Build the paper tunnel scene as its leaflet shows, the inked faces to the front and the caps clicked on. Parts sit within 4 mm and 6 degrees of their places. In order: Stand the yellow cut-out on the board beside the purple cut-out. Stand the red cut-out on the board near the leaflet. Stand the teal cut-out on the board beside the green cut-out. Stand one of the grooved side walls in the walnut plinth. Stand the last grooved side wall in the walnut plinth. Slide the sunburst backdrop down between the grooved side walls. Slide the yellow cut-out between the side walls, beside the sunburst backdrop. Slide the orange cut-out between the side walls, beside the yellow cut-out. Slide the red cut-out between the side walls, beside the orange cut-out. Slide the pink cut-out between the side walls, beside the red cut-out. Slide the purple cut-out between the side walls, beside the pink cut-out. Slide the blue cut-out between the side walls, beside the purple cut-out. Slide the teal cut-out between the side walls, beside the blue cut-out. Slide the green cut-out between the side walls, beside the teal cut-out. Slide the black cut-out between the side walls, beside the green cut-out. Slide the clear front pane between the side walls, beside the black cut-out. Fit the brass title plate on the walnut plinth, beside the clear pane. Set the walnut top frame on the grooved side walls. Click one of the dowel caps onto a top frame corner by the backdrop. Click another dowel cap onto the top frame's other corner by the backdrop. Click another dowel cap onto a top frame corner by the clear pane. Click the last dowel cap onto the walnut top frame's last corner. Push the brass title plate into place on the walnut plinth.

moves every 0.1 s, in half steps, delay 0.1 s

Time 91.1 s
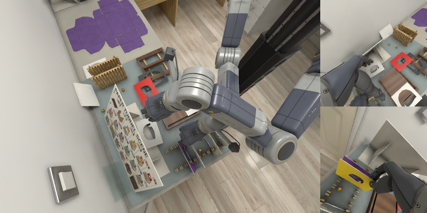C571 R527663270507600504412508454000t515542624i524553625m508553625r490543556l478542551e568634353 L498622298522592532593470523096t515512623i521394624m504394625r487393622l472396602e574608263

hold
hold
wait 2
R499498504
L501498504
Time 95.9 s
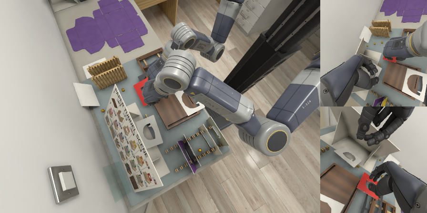C571 R493652336504600500412504453011t515534624i524560625m506560625r490540566l478539560e561653379 L497629308533594497591468475011t515466624i523439625m506440625r490460566l479461560e567604268

R446476607 L503534542479562498500
R448476607500502502500 L501536542479562498500
R446476609 L503540542481562497500
R446476609 L505544542481562497500
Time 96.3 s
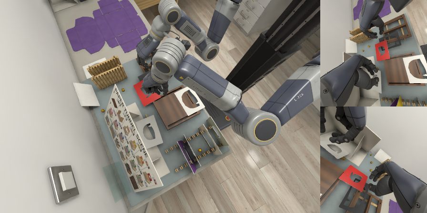C571 R481647359503600500411503454011t515534624i524560625m506560625r490540566l478539560e554651380 L497637316526591468570460441012t515466624i523439625m506440625r490460566l479461560e562603274

R449478602 L505546540480562500500
R456480593 L505548538480560500500e485502527
R466484573 L507550539482560499500e485502527
R477488551500500502500 L509552537481562497500
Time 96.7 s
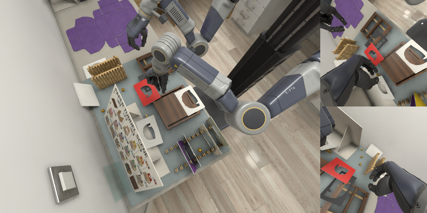C571 R470642381503600500411503454011t515534624i524560625m506560625r490540566l478539560e541647382 L497647324507584447537448423012t515466624i523439625m506440625r490460566l479461560e558604281

R490492524 L509556537479562498500
R499496506 L508558535480562500500
L508560535482562499500
L508564535481562497500
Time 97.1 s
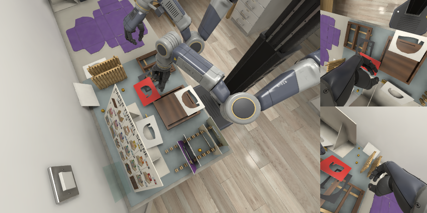C571 R468641386503600500411502454011t515534624i524560625m506560625r490540566l478539560e536645384 L497660332481575437499436423012t515466624i523439625m506440625r490460566l479461560e556607287

L506566533479562498500e491512532
L508568531479562498500e493510530
L508570531482560499500
L508572531482560499500
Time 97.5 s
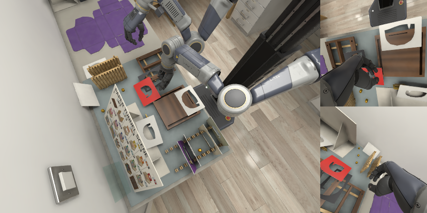C571 R468641386503600500411502454011t515534624i524560625m506560625r490540566l478539560e536645383 L497674339453566442466425443012t515466624i523439625m506440625r490460566l479461560e554610294

L507568529483558497500
L507560525486550499500
L505546517488538500500
L504530511492526499500
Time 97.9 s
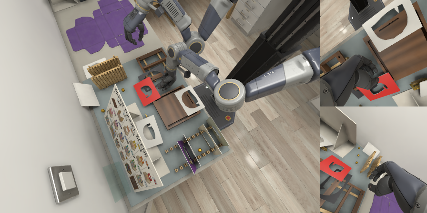C571 R468641386503600500411502454011t515534624i524560625m506560625r490540566l478539560e537645383 L497688346433560457447420470012t515466624i523439625m506440625r490460566l479461560e554615301

L503512504496512499500
L502502502500504500500
hold
hold
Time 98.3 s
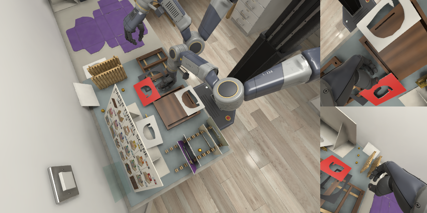C571 R468641386503600500411502454011t515534624i524560625m506560625r490540566l478539560e537645383 L497691347430559461445420478012t515466624i523439625m506440625r490460566l479461560e554616303

hold
hold
R504498499 L504498497
R506498497 L505498495
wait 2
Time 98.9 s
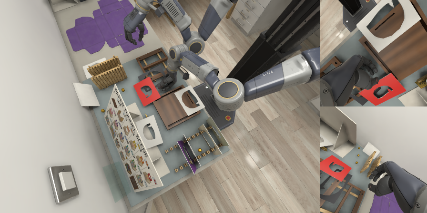C571 R468641386503600500411502454011t515534624i524560625m506560625r490540566l478539560e537645383 L497691347430560461445420477012t515466624i523439625m506440625r490460566l479461560e555616302

hold
L489500494
L476502488
L473502486
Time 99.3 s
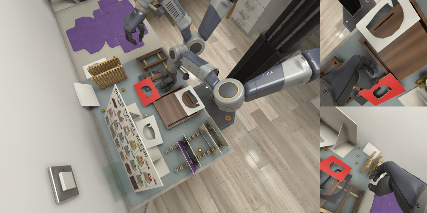C571 R468641385503600500411502454011t515534624i524560625m506560625r490540566l478539560e537645383 L496691346430559461445420477012t515466624i523439625m506440625r490460566l479461560e555616302

L477502486
L479502487
L484502489
L490500492
